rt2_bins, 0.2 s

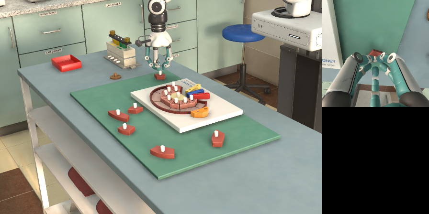R 492 -280 904, 0 0 -100, -74 -67 0, 21, tips 0 -18 147, 17 -5 146, 11 15 146, -11 15 147, -18 -6 146. Base. Camera 1436 1347 1586, -45 -79 -42, -86 52 -4

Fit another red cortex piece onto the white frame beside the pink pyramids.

0 129 129 121 128 128 128 233 128 132 128 125 129 128 126 125 128 130 125 128 131 129 128 128 128 128
